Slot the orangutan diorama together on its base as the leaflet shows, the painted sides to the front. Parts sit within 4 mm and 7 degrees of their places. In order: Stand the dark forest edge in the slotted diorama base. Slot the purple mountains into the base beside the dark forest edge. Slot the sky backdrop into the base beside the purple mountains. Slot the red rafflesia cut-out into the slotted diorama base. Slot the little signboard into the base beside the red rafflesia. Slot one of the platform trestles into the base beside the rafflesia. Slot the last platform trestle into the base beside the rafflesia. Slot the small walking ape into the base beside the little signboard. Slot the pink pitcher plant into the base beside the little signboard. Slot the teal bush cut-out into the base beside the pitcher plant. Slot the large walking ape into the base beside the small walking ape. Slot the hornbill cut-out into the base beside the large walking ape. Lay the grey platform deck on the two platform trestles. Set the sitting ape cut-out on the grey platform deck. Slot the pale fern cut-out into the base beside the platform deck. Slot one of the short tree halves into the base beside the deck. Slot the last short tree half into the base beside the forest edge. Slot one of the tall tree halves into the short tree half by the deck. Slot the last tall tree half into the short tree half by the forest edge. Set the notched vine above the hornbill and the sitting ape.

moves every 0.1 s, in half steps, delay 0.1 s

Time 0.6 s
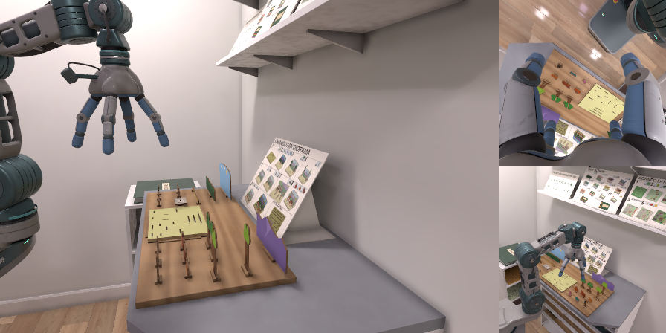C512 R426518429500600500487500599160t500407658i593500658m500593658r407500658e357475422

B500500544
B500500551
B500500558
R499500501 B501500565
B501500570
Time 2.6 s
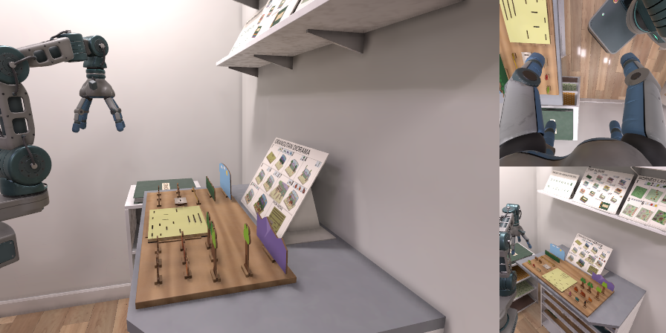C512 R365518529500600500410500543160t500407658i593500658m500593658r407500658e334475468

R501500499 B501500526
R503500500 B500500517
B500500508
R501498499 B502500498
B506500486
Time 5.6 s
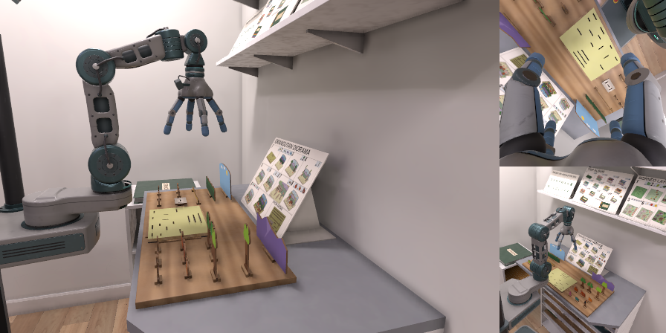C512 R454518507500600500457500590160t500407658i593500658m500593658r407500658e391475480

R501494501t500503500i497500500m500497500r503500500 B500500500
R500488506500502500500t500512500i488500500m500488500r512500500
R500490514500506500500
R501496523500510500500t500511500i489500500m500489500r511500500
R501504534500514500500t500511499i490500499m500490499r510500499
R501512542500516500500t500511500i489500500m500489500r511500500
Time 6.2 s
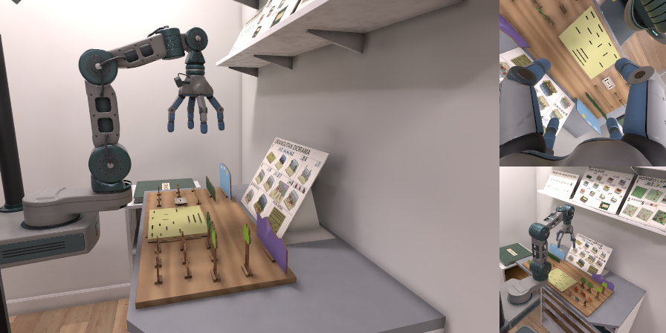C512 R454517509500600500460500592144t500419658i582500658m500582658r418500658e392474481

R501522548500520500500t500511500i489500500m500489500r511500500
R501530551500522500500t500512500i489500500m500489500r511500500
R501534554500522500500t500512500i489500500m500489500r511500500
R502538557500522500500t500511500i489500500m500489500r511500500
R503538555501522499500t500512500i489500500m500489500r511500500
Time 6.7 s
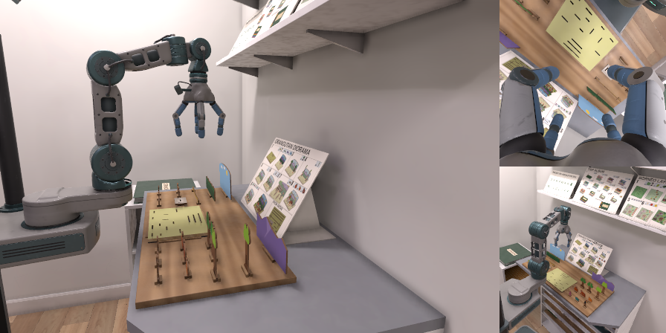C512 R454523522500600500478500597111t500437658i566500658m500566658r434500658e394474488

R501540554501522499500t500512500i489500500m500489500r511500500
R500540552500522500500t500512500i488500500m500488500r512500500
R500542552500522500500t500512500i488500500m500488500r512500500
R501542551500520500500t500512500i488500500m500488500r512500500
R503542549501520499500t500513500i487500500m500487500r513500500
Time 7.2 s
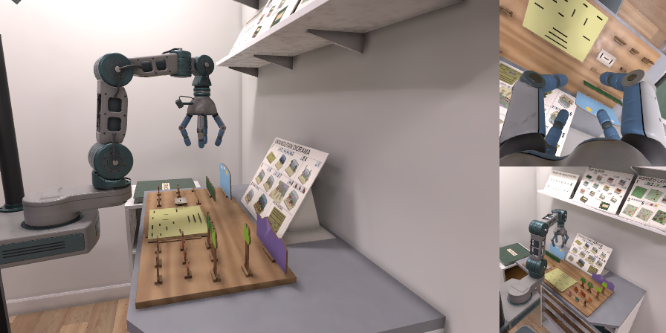C512 R455533536500600499498501600077t500454658i550500658m500550658r450500658e396475496

R503544549501520499500t500513500i487500500m500487500r513500500
R503544549501520499500t500513500i487500500m500487500r513500500
R503544549500520500500t500513500i487500500m500487500r513500500
R501546548500520500500t500508500i487500500m500487500r513500500
R501548548501520499500t500506499i487500499m500487499r513500499
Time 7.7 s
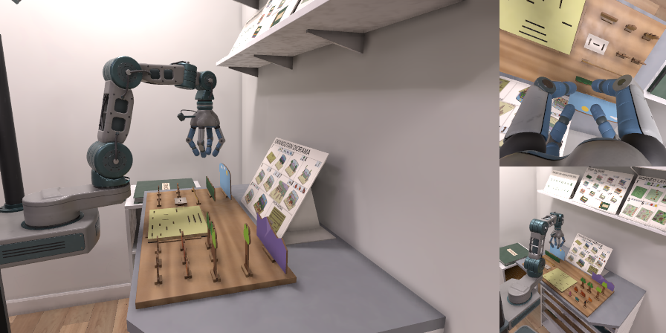C512 R455545550500600499517501599039t500474658i532500658m500532658r468500658e400476504

R500546547501520499500t500505498i494500497m500494497r506500497
R501546545500520500500t500513495i483500492m500483492r517500492
R501548545500518500500t500503499i494500498m500494498r506500498
R503550544501518499500t500507496i486500494m500486494r514500494
R501550542503516500500t500494503i505500504m500505504r495500504
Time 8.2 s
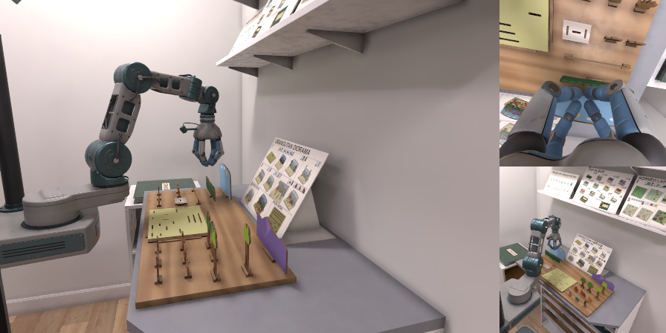C512 R456558562500600499534501594009t500487654i514500653m500514653r486500653e404479514

R501550537503516500500t500501500i501500500m500501500r499500500
R501548531501514499500t500493503i508500504m500508504r492500504
R499540524500510500500t500497502i505500503m500505503r495500503
R500534517500506500500t500492502i508500503m500508503r492500503
R502526510
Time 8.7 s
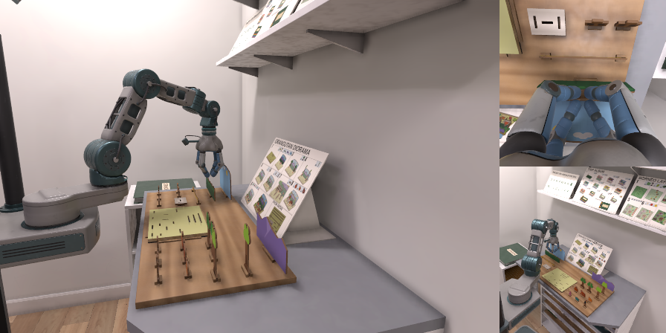C512 R456571571500600500547500589017t500482657i518500656m500518656r482500656e408484522

R499516504501502499500
R499508501
hold
hold
hold
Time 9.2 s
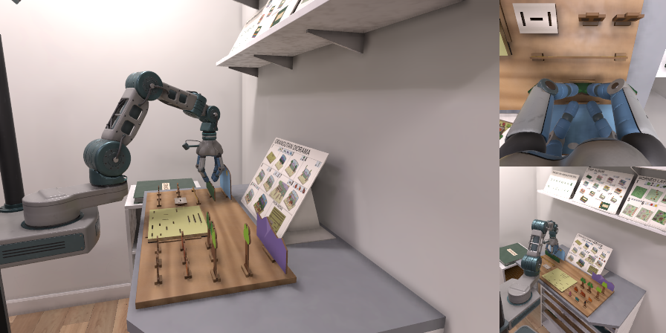C512 R456575573500600500548500588028t500476658i523500658m500524658r477500658e408485524

R500512497
R500526497
R500534500
R500532500
R500520500
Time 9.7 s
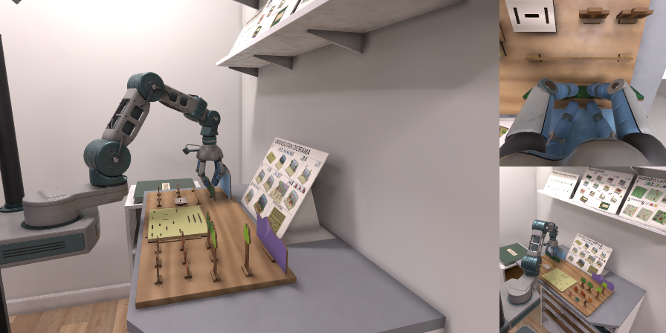C512 R456580573500600500548500588028t500476658i523500658m500524658r477500658e409485525

hold
hold
Rt500505500i495500500m500494500r505500500
hold
Rt500506500i494500500r506500500
Rt500506500i494500500m500494500r506500500
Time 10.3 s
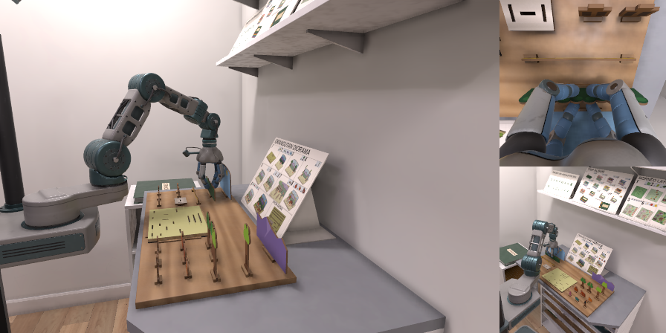C512 R456582573500600500548500588021t500480658i521500658m500520658r479500658e410486526

Rt500506500i494500500m500494500r506500500
Rt500506500i494500500m500494500r506500500
Rt500506500i494500500m500494500r506500500
Rt500504498i494500497m500494497r506500497
Rt500511493i483500490m500482489r517500490
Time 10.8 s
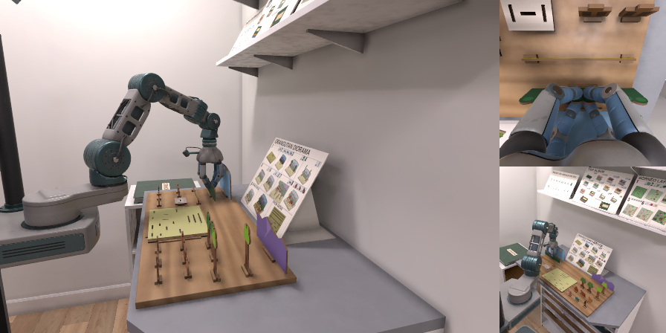C512 R456582573500600500548500588009t500486658i515500658m500515658r485500658e410486526

Rt500517488i474500482m500473481r527500481
Rt500519488i472500480m500471480r529500480
Rr527500481
hold
hold
R499484499
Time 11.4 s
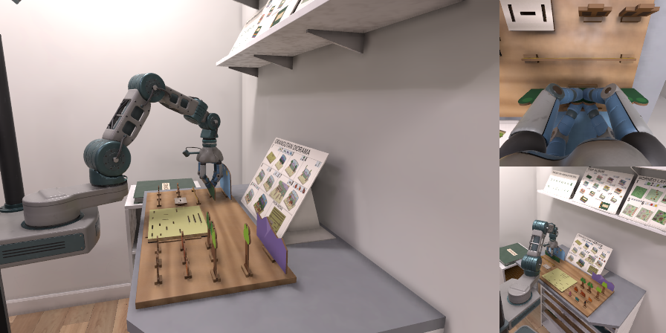C512 R456582573500600500548500588004t500488656i512500657m500512657r488500657e410486526

R500468494
R496454472
R494450445
R491456417
R489466401
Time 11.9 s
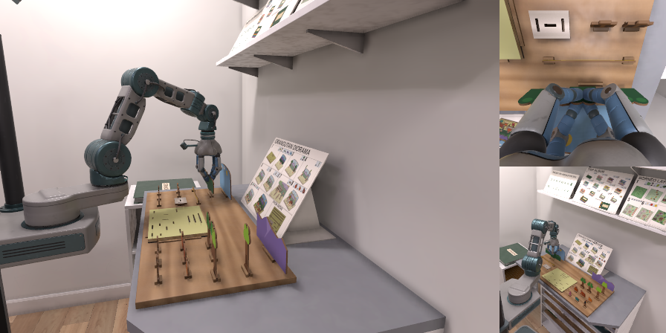C512 R455572565500600501548499588004t500488656i512500657m500512657r488500657e407482520

R489474393
R488480390
R487488389
R487492389
R487496389
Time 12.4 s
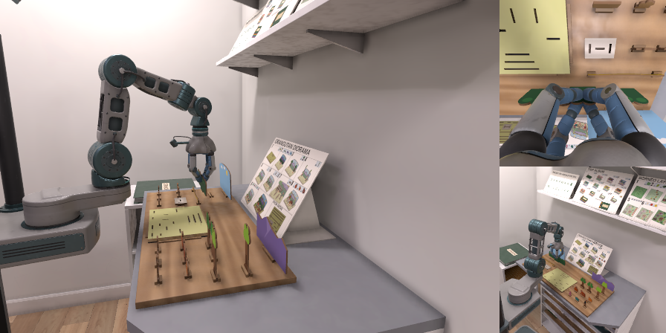C512 R452567536501600501548499588004t500488656i512500657m500512657r488500657e397475500

R487502389
R487508389
R488512390e468502461
R490522400
R489530415
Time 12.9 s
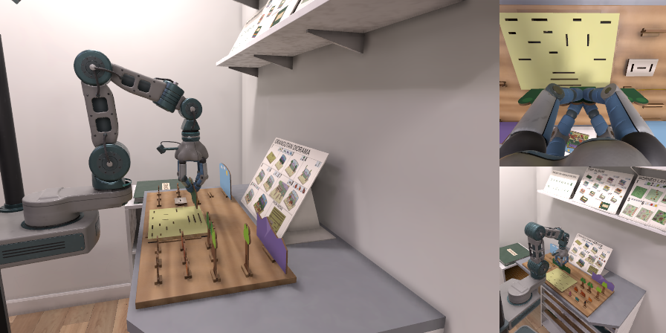C512 R449568507500600501548499588004t500488656i512500657m500512657r488500657e387475485

R493532444
R496528469
R500518489
R500506497
hold
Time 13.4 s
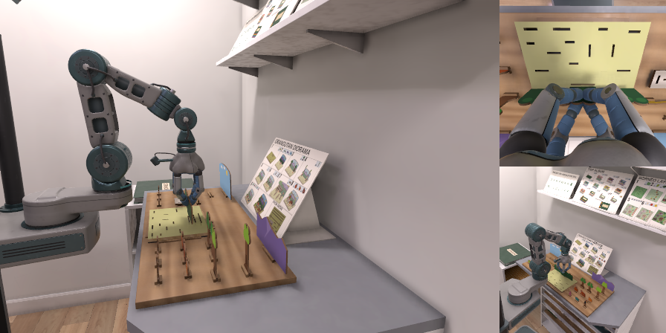C512 R448575497500600501548499588004t500488656i512500657m500512657r488500657e386475481

hold
hold
R500506500
R500510500501500499500
R499512499503500497500
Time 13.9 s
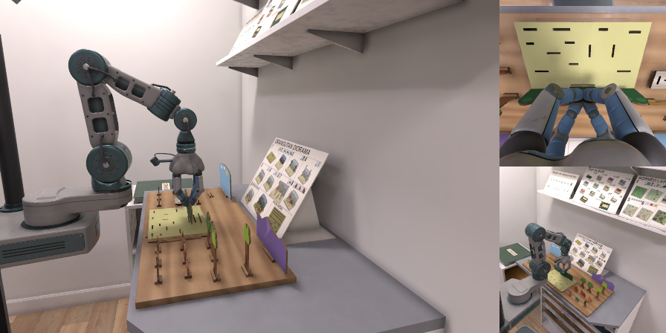C512 R447576497500600500548500588004t500488656i512500657m500512657r488500657e386475482

R499510499
R500510500
R500512500
R500512500
R500512500
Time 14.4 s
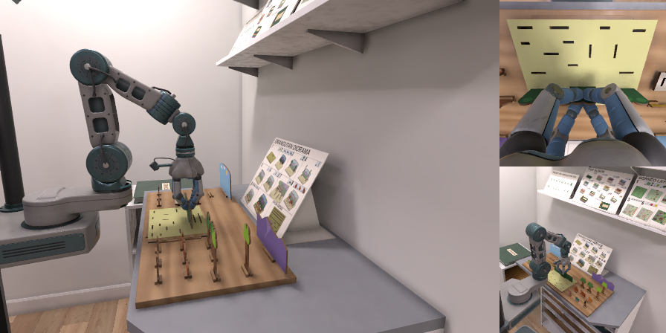C512 R447579496501600501548498588004t500488656i512500657m500512657r488500657e387475482

R500512500
R500508500
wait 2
R500500500t500513493i479500487m500478486r521500487
Rt500504498i493500496m500492496r507500496
Rt500499500i501500500m500501500r499500500
Rt500497500i503500500m500503500r497500500
Rt500495500i505500500m500505500r495500500
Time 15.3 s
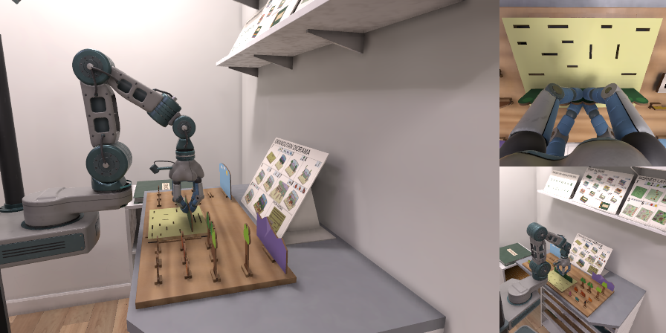C512 R447581497501600501548498588006t500488657i513500657m500513657r487500657e389475482

Rt500492500i508500500m500508500r492500500
Rt500491500i509500500m500509500r492500500
Rt500495500i505500500m500505500r495500500
Rt500499500r498500500
Ri499500500
Rm500499500
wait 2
R500486500
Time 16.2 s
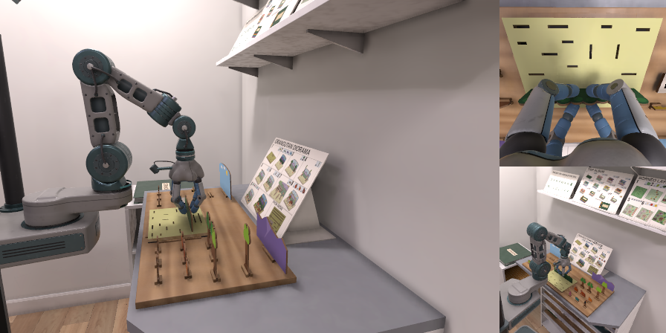C512 R447581497501600501548498588024t500478657i521500657m500522657r478500657e389475482

R501470496
R509454479
R520446458t500498500i502500500m500502500r499500500
R535446440
R549454428
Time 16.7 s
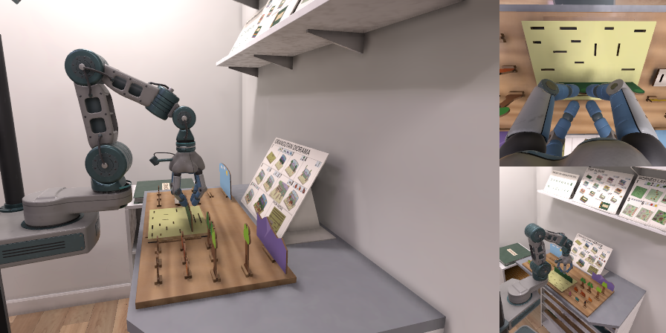C512 R449572492502600502548498588024t500478657i521500657m500522657r478500657e385475479

R562464423499500501500r499500500
R569470425
R573476429499500501500
R577480430
R580486433
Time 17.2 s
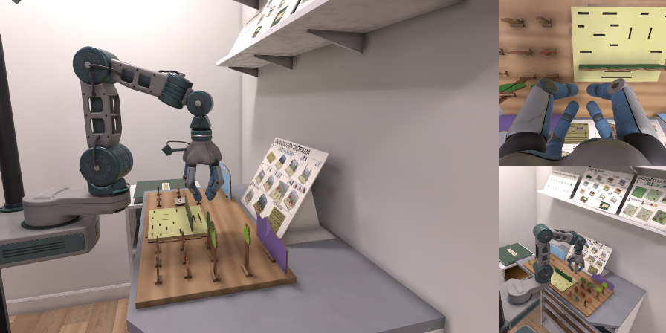C512 R463563475501600501548498588028t500476657i523500657m500523657r477500657e397474473

R585490437
R586492441499500499500
R589496444
R591502448499500499500
R592506452
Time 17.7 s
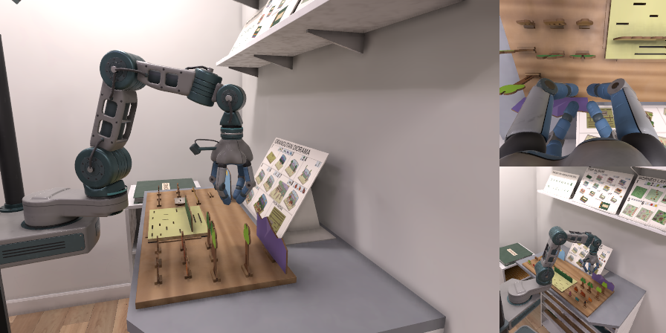C512 R488560457500600501548499588028t500476657i523500657m500523657r477500657e418479465

R585514459499500499500
R574520468
R552524480
R531524491
R511514497
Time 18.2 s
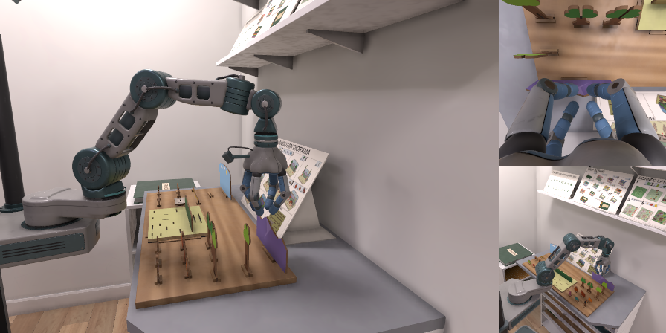C512 R508564447499600500548500588028t500476657i523500657m500523657r477500657e438490459

R503504500
hold
hold
R499508501
R499518501
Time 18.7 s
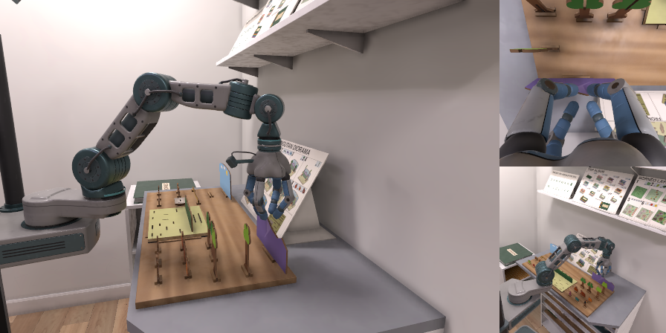C512 R509566446500600500548500588028t500476657i523500657m500523657r477500657e439491459

R500526500
R501528501
R500526500
R500520500
R500512500
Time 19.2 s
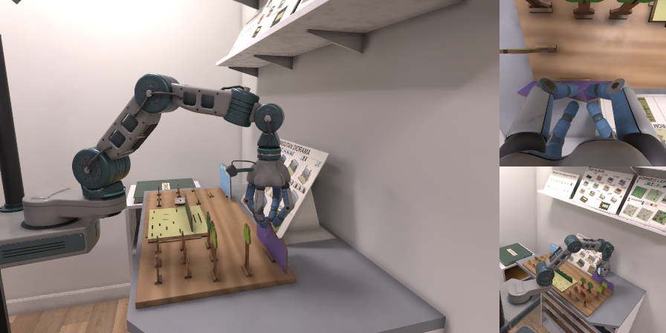C512 R509572447500600500548500588028t500476657i523500657m500523657r477500657e440492459

hold
hold
Rt500504500i496500500m500495500r505500500
hold
Ri496500500m500495500
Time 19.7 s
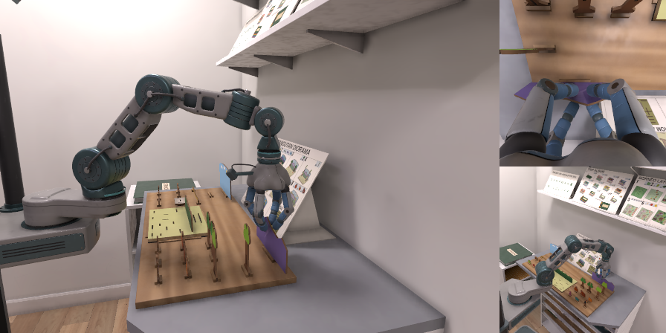C512 R509573447500600500548500588027t500477657i523500657m500523657r477500657e440492459

Rt500504500i496500500m500495500r505500500
Rt500504500i496500500m500495500r505500500
Ri496500500m500495500r505500500
Rt500504500i495500500m500495500r505500500
Rt500504500i495500500m500495500r505500500
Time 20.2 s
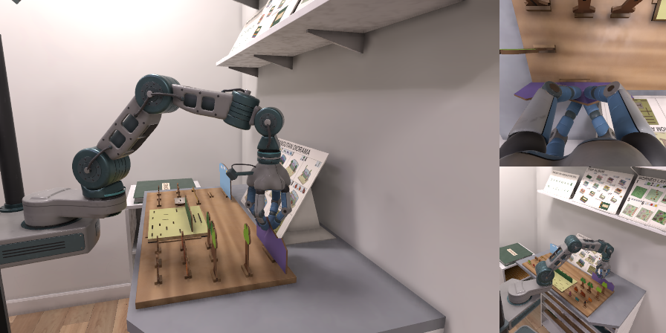C512 R509573447500600500548500588011t500484657i516500657m500514658r486500658e440492459

Rt500500501i499500500m500499500r501500500
Rt500506496i489500494m500488493r511500493
Rt500513492i479500487m500478486r522500486
Rt500518488i472500480m500471479r528500480
Rt500516490i473500482m500473481r526500482
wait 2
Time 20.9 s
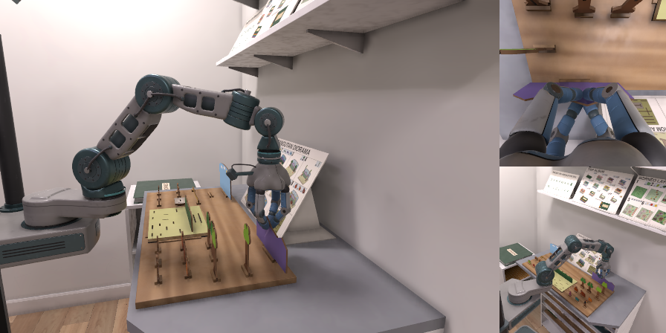C512 R509573447500600500548500588005t500487655i513500656m500511656r489500656e440492459

R500484500
R499470504
R491454521
R479448543
R465450566
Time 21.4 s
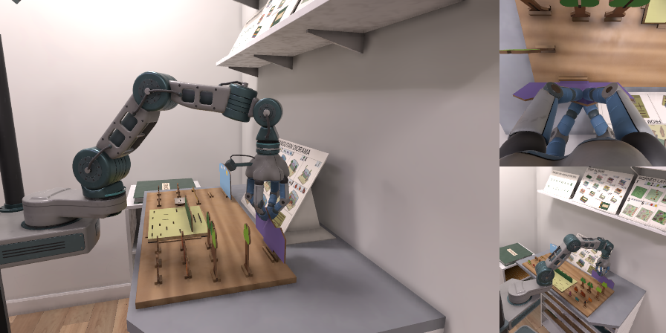C512 R508567449500600500548500588005t500487655i513500656m500511656r489500656e438491460

R451460578
R443468584
R436476582
R430482580
R427486577
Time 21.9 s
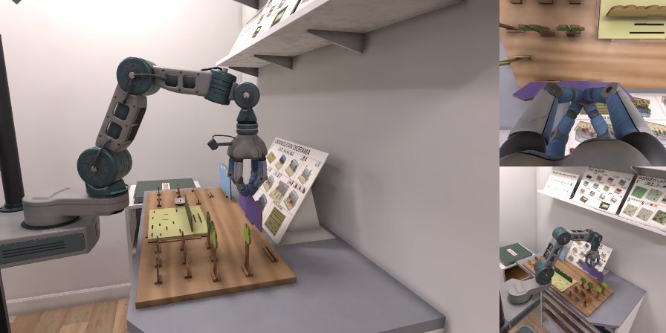C512 R494558470501600500548500588005t500487655i513500656m500511656r489500656e424481470

R424488574
R420492570
R418496566
R417500565
R415504563
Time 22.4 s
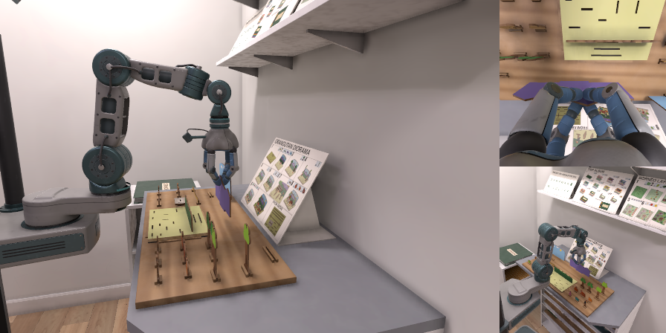C512 R473556488501600500548500588005t500487655i513500656m500511656r489500656e405475478

R414510559
R419518550
R430524542
R453526527
R473524513
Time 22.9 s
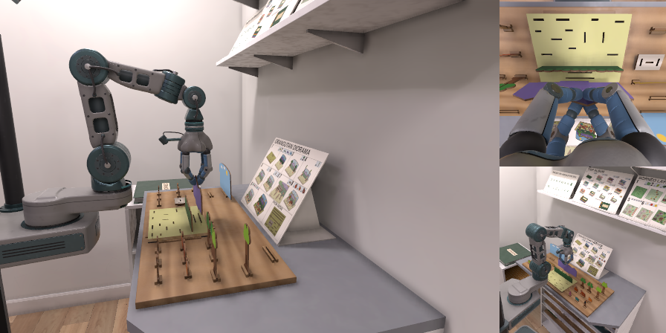C512 R452560502501600500548500588005t500487655i513500656m500511656r489500656e387475480

R490516505
hold
R500500500
hold
hold
R500504500
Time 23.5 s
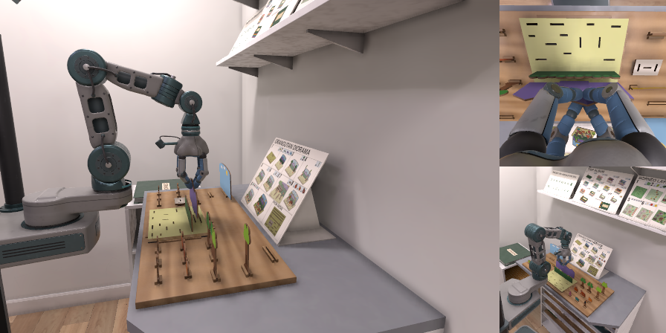C512 R450563503500600500548500588005t500487655i513500656m500511656r489500656e385475480

R500510500
R500512500
R500510500
R500510500
R500512500
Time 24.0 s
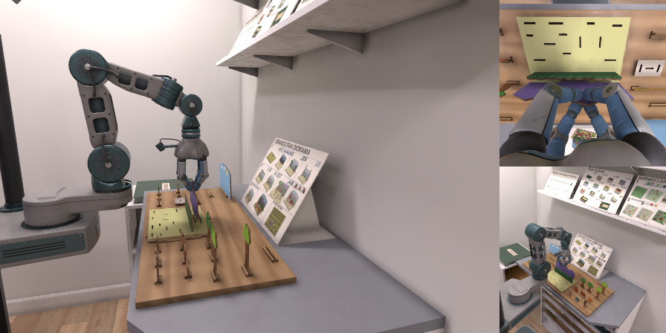C512 R450565503500600500548500588005t500487655i513500656m500511656r489500656e386475481

R500512500
R500512500501500499500
R500512500
R500510500
R500510500
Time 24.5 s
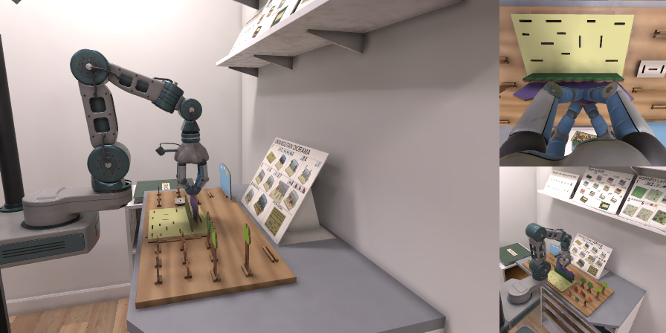C512 R450568503501600501548499588005t500487655i513500656m500511656r489500656e387475481

R499512501
R500512500
R500510500
R500510500
R500512500
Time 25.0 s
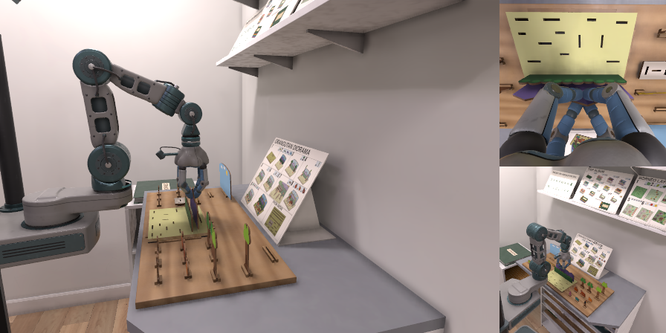C512 R450571503501600501548499588005t500487655i513500656m500511656r489500656e388475481

Rt500514492i474500482m500473481r525500483
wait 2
R500500500t500509495i483500490m500483490r516500491
Rt500501500i497500499m500497499r503500499
Rt500498500i502500500m500502500r498500500
Rt500497500i503500500m500503500r497500500
hold
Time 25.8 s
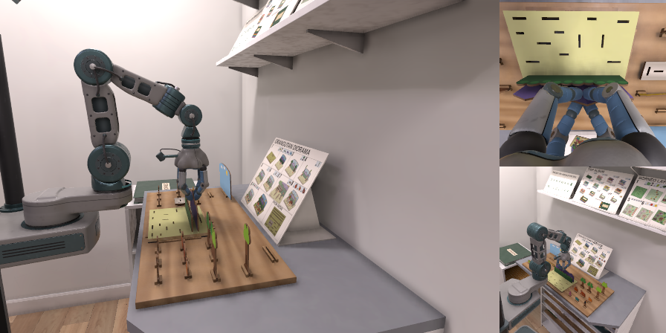C512 R450573503501600501548499588009t500485656i515500657m500513657r487500657e389475482

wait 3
Rm500500499r500500499
hold
Ri500500499
hold
hold
Rt500498500i502500500m500502500r498500500
hold
hold
Rt500499501i502500501m500504501r497500501
Rt500498501i502500501m500504501r496500501
Rt500498501i503500501
Rt500498501r497500501
R500494500t500496501i504500501m500504501r496500501
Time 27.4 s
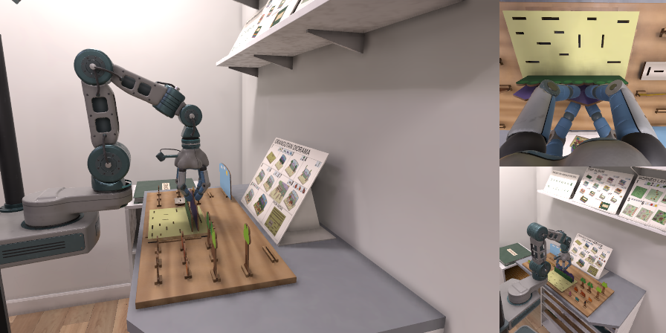C512 R450573503501600501548499588020t500480657i519500657m500520657r481500657e389475482

R500482500
R502468504m500503500
R503452514
R509444531
R517448558
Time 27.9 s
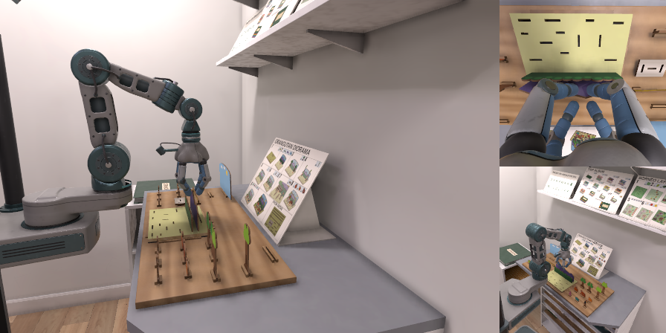C512 R451566504501600501548499588028t500476658i523500657m500523657r477500657e387475481

R525456581
R528464595
R528472598
R528478598
R528482598500500500500
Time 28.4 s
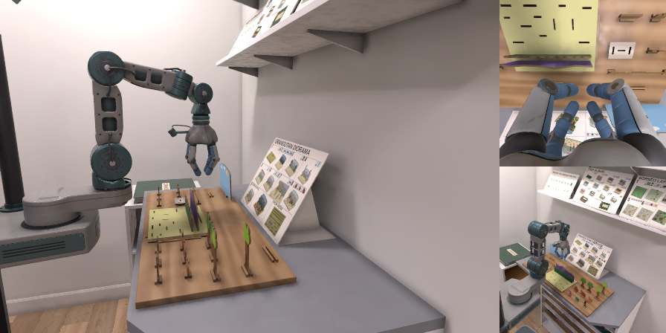C512 R456555525500600500548499588028t500476658i523500657m500524657r477500657e394475490

R530484600
R530488600
R528492601
R528496601
R530502600
